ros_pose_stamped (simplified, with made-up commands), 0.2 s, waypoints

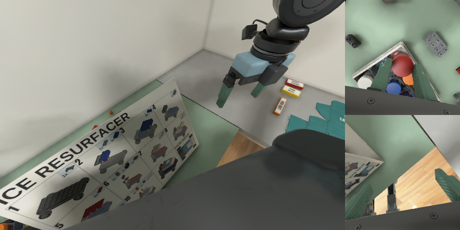R 366 -280 243, 0 0 -100, 0 -100 0, 110. L 292 497 108, 7 11 -99, 82 -57 0, 37. Base. Camera 205 -24 475, 57 -20 -80, -33 -95 0
right_pose: {position: {x: 0.3656, y: -0.2798, z: 0.2434}, orientation: {x: -1.000, y: 0.000, z: 0.000, w: 0.000}}
right_gripper: {position: 0.1100}
left_pose: {position: {x: 0.2923, y: 0.4971, z: 0.1079}, orientation: {x: -0.884, y: -0.463, z: -0.058, w: 0.030}}
left_gripper: {position: 0.0366}
base: {forward: 0.0000, left: 0.0000, turn_left: 0.000}

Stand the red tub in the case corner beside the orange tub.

right_pose: {position: {x: 0.3660, y: -0.2796, z: 0.2437}, orientation: {x: -1.000, y: 0.000, z: 0.000, w: 0.000}}
left_pose: {position: {x: 0.2847, y: 0.4871, z: 0.1049}, orientation: {x: -0.876, y: -0.479, z: -0.054, w: 0.029}}
left_gripper: {position: 0.0318}
base: {forward: -0.0002, left: -0.0001, turn_left: 0.000}
